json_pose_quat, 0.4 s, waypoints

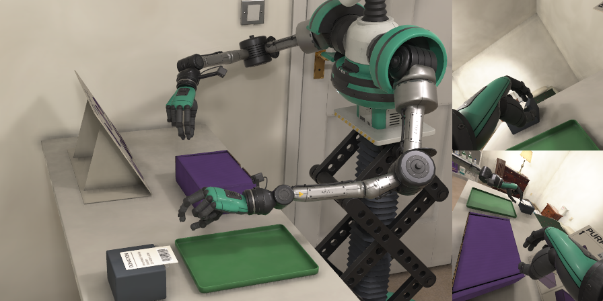R 549 -82 158, 1 26 -96, 54 81 23, 34, tips 15 23 124, 23 71 125, 6 71 125, -10 40 66, -21 39 60. L 659 337 106, 73 -14 -67, -67 -1 -74, 26, tips 15 -27 124, 24 -68 126, 7 -67 125, -10 -40 66, -21 -39 60. Base. Camera 1052 1803 900, -29 -88 -38, -95 30 2
{"right": {"position": [0.549, -0.082, 0.158], "rotation": [0.034, -0.278, -0.951, -0.128], "gripper": 0.034, "thumb": [0.015, 0.023, 0.124], "index": [0.023, 0.071, 0.125], "middle": [0.006, 0.071, 0.125], "ring": [-0.010, 0.040, 0.066], "little": [-0.021, 0.039, 0.060]}, "left": {"position": [0.659, 0.337, 0.106], "rotation": [0.238, -0.629, 0.661, -0.332], "gripper": 0.026, "thumb": [0.015, -0.027, 0.124], "index": [0.024, -0.068, 0.126], "middle": [0.007, -0.067, 0.125], "ring": [-0.010, -0.040, 0.066], "little": [-0.021, -0.039, 0.060]}, "base": [0.000, 0.000, 0.000]}

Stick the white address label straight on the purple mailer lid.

{"right": {"position": [0.567, -0.083, 0.154], "rotation": [-0.012, -0.160, -0.981, -0.109], "gripper": 0.033, "middle": [0.006, 0.070, 0.125], "ring": [-0.010, 0.041, 0.066], "little": [-0.021, 0.040, 0.060]}, "left": {"position": [0.686, 0.423, 0.080], "rotation": [0.339, -0.624, 0.616, -0.341], "thumb": [0.015, -0.026, 0.125], "middle": [0.006, -0.068, 0.125], "ring": [-0.010, -0.039, 0.065]}}
